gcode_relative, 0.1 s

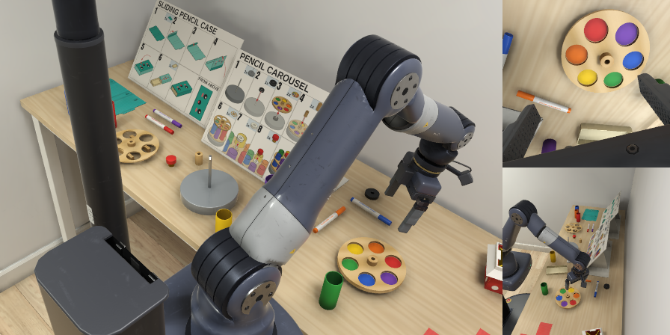R 526 -54 165, -17 15 -97, -70 -71 1, 107. Base. Camera -310 -324 907, 59 50 -63, 69 -72 7

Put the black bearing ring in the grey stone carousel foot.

G91 G1 X15.2 Y12.0 Z-8.2 A0.6 B0.9 C-3.9 S66.7
